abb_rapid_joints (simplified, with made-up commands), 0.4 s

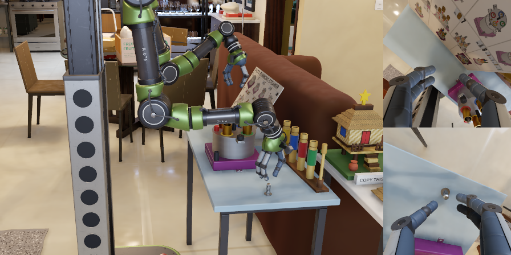R joints 4 0 95 21 -66 142, 507 -223 839, -7 -4 -100, -86 -50 8, 35, tips 0 -27 146, 12 25 147, -12 26 147. L joints 27 8 113 39 -104 123, 490 358 1010, 0 1 -100, 70 -72 -1, 45, tips 0 32 146, 12 -30 147, -12 -31 147. Torso joints 709. Base. Camera 103 -1559 1501, 9 94 -34, 100 -9 1
T_ROB_R: MoveAbsJ [4.3,-0.3,95.4,21.0,-65.9,141.9], v10, fine, tool0;
T_ROB_R: g_MoveTo 34.9;
T_ROB_R: Set_thumb [0.0,-26.5,145.6];
T_ROB_R: Set_index [11.5,25.3,146.6];
T_ROB_R: Set_middle [-11.5,25.5,146.9];
T_ROB_L: MoveAbsJ [27.4,8.5,113.5,38.8,-104.1,122.6], v10, fine, tool0;
T_ROB_L: g_MoveTo 45.2;
T_ROB_L: Set_thumb [0.0,31.8,145.7];
T_ROB_L: Set_index [11.5,-30.4,146.9];
T_ROB_L: Set_middle [-11.5,-30.7,146.8];
Set_torso [708.6];
Set_base [0.0,0.0,0.0];

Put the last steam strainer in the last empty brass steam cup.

T_ROB_R: MoveAbsJ [4.2,0.1,90.1,21.8,-61.3,140.0], v80, fine, tool0;
T_ROB_R: g_MoveTo 17.5;
T_ROB_R: Set_thumb [0.0,-17.7,145.6];
T_ROB_R: Set_index [11.5,16.6,146.6];
T_ROB_R: Set_middle [-11.5,15.1,147.0];
T_ROB_L: g_MoveTo 45.5;
T_ROB_L: Set_thumb [0.0,31.7,145.8];
T_ROB_L: Set_index [11.5,-29.9,146.9];
T_ROB_L: Set_middle [-11.5,-31.5,146.7];
Set_base [0.0,-0.1,0.0];
